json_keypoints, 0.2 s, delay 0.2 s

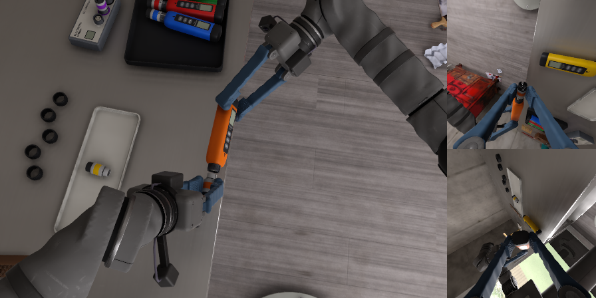R 620 4 124, -31 89 -33, -19 -40 -90, 34. L 496 100 121, 23 -51 -83, 54 78 -32, 20. Camera 326 142 798, 31 -13 -94, -37 -93 1
{"right": {"points": [657.4, -102.7, 164.1, 625.2, 15.0, 148.5, 615.0, -6.5, 100.3]}, "left": {"points": [467.8, 160.9, 220.8, 506.4, 115.9, 114.6, 485.0, 84.7, 127.6]}}

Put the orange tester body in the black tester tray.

{"right": {"points": [657.4, -102.8, 164.0, 622.1, 8.2, 133.6, 618.2, 0.1, 115.4]}, "left": {"points": [473.5, 157.8, 221.0, 506.9, 104.5, 118.4, 496.2, 88.7, 125.1]}}
